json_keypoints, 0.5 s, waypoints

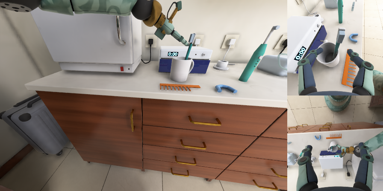R 352 -67 1188, 0 0 -100, 0 100 0, 83, tips 0 -50 96, 0 49 97. L 529 -77 959, 29 -80 -53, -96 -23 -17, 45, tips 0 28 96, 0 -28 97. Camera 125 11 977, 84 11 -53, 13 -99 0
{"right": {"points": [351.9, -67.0, 1307.7, 351.7, -118.7, 1187.8, 351.7, -15.5, 1187.7], "thumb": [0.0, -49.5, 96.5], "index": [0.0, 49.0, 96.9]}, "left": {"points": [494.6, 19.5, 1022.3, 497.8, -84.0, 953.6, 559.9, -69.2, 964.7], "thumb": [0.0, 28.2, 96.2], "index": [0.0, -27.6, 96.8]}}

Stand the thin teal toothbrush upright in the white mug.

{"right": {"points": [351.7, -66.5, 1307.7, 351.7, -118.3, 1187.8, 351.6, -15.1, 1187.6]}, "left": {"points": [480.9, 57.9, 1064.3, 483.2, -45.8, 995.5, 546.7, -30.7, 1006.7], "thumb": [0.0, 29.0, 96.0], "index": [0.0, -28.3, 96.7]}}
